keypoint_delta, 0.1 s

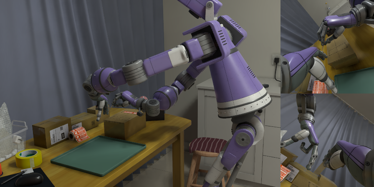R -152 508 1856, -77 47 43, -41 -88 23, 0, tips 15 42 124, 24 52 126, 6 54 125, -10 43 56. L -218 548 1778, -7 100 2, -24 1 -97, 96, tips 15 12 123, 24 -106 124, 7 -107 126, -10 -40 66. Base. Camera 682, -1 24 97, 100 3 0

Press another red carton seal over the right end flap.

R511512495499500500499500500t501511496i498491496m499495497r500499501 L500499500i500499500m500500500r500500500
